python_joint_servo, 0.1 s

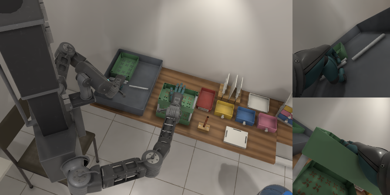R joints 84 9 -97 60 84 -12 6, 719 138 112, 34 40 -85, 55 65 52, 30, tips 55 104 75, 27 144 97, 5 153 102, -18 144 98. L joints 93 75 -124 125 13 -91 117, 480 447 14, 24 35 -90, -60 -68 -42, 10, tips 17 -29 106, 18 -65 108, 6 -44 74, -10 -40 66. Torso joints 207. Base. Camera 61 -747 1500, 28 55 -79, 92 -38 6
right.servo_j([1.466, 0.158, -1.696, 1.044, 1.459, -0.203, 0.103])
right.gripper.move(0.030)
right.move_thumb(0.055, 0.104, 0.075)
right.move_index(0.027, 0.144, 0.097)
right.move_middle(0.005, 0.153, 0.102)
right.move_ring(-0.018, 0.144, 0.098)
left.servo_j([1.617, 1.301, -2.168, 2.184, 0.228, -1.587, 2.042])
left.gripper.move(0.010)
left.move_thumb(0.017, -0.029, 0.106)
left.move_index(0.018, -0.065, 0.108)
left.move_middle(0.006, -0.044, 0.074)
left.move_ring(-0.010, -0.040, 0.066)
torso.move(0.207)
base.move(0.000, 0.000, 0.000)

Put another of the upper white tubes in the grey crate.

right.servo_j([1.432, 0.168, -1.714, 1.059, 1.405, -0.167, 0.152])
right.gripper.move(0.015)
right.move_index(0.026, 0.135, 0.106)
right.move_ring(-0.018, 0.138, 0.104)
left.servo_j([1.618, 1.302, -2.167, 2.185, 0.226, -1.588, 2.041])
left.move_thumb(0.017, -0.029, 0.107)
left.move_middle(0.006, -0.043, 0.073)
torso.move(0.206)
